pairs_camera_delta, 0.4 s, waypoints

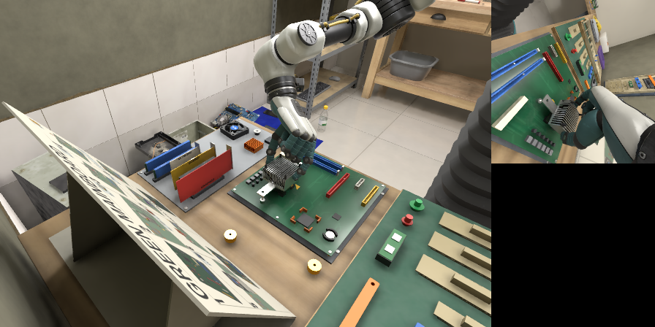R 79 7 608, -35 90 25, 74 43 -52, 34, tips 15 13 124, 15 80 125, 6 45 63, -10 42 56, -22 42 51. Base. Camera 441, 1 -78 -62

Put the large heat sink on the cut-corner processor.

position x=+0 y=+5 z=+3 grip=-15 thumb thumb_x=+0 thumb_y=+21 thumb_z=-4 index index_x=+2 index_y=-21 index_z=-3 middle middle_x=+0 middle_y=+0 middle_z=+0 ring ring_x=+0 ring_y=+1 ring_z=-1 little little_x=+1 little_y=-1 little_z=+1 | base forward=+0 left=+0 turn_left=+0.0
